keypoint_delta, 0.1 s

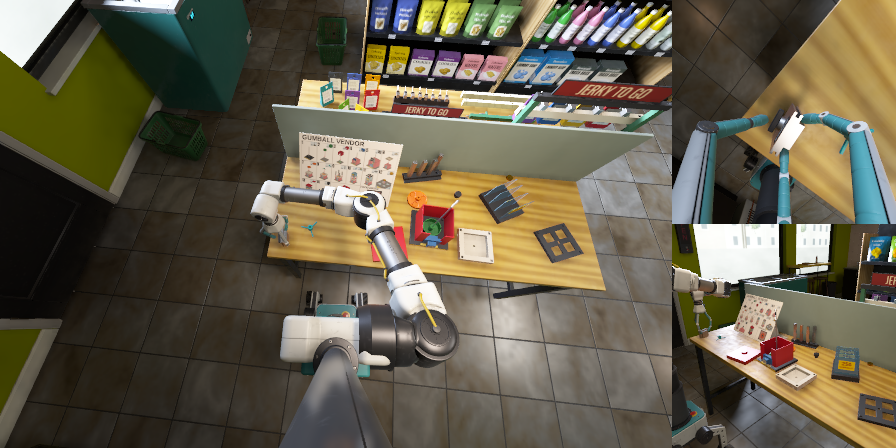R -244 1078 360, 0 100 0, 99 0 10, 57, tips 0 -34 200, 31 18 200, -30 18 200. Base. Camera 1126, 0 93 36, 100 0 0

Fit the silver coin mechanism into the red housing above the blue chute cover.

R500500500509500501491500499t500506500i496498500m504497500 B500500500
